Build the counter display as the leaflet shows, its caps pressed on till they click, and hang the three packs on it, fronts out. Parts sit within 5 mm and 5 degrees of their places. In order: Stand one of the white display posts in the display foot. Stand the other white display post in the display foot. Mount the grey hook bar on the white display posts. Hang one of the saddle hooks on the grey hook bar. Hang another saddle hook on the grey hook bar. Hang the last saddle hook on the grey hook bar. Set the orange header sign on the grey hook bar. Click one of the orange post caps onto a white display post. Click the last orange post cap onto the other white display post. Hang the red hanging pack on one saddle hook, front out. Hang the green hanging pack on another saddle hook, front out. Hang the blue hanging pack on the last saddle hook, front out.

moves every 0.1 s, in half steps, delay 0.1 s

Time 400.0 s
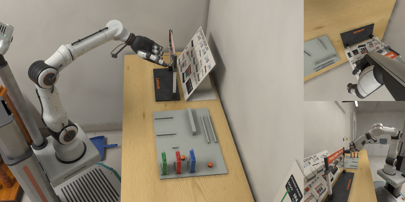C544 R507719542580523444528569567021t521536677i522595678m509562606r486557594l470556584e377684485

R512530427522528495500t500502500i500499500m499500500r500501500l500499500
R513534423521528497500t500503499i500497499
R514536421519528495500t501508498i501492498m500500497r500501497l501500498
R514540421519530495500t500501500i500499500m501500500r499500500l501500500
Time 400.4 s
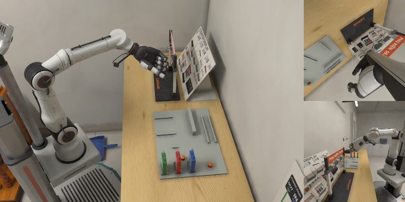C544 R510727524567531432545556570013t522541675i522590677m509562604r486558593l470555584e374684482

R516542421519530495500t500503500i500497500m500500499r500500499l500501499
R517544419519530495500t499496501i499506501m500500502r500499502l500500502
R517542423519528495500i499504501l500500501
R517542423520528494500r500500501
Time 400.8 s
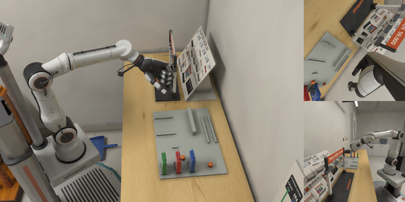C544 R512736509553539425560545566014t521541676i522591677m509562605r486557593l470555584e373684482

R517542423520530494500
R518540426519530495500
R519540427519528495500
R520538430520528494500
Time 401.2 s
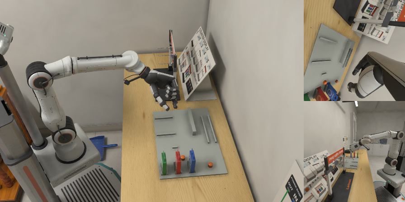C544 R516747490535551422577532555016t521539676i521593678m509562605r486557594l470555585e375684484

R521536433520528494500
R520534434519526493500
R518532436519526493500
R520532437520528491500
